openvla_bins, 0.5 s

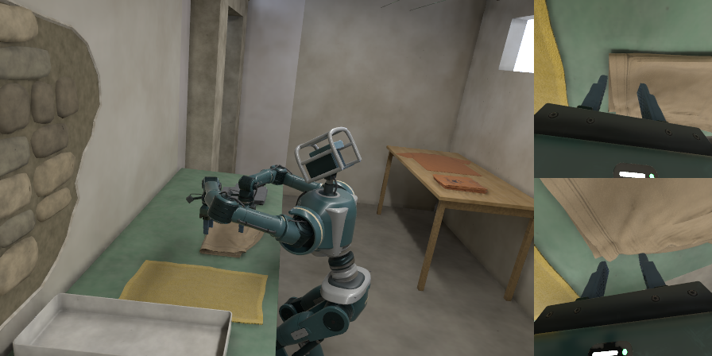R -105 214 1721, -11 91 39, 24 -36 90, 50. L -252 215 1681, -11 91 40, 21 -37 91, 50. Base. Camera 866, 10 -95 -31

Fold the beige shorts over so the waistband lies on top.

121 145 110 138 100 112 116 125 139 129 134 106 116 116 128 128 128
